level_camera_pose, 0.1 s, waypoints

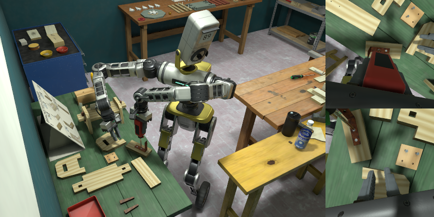R -237 1082 1097, 27 95 -16, -52 0 -85, 20. L -104 998 1073, -6 100 -6, -78 -1 63, 42. Base. Camera 1988, 1 63 78, 100 -1 0
R441770524527595484448500415020 L474749518494600494422499563042 B500500500

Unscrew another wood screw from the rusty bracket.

L474750518495600494422500563032
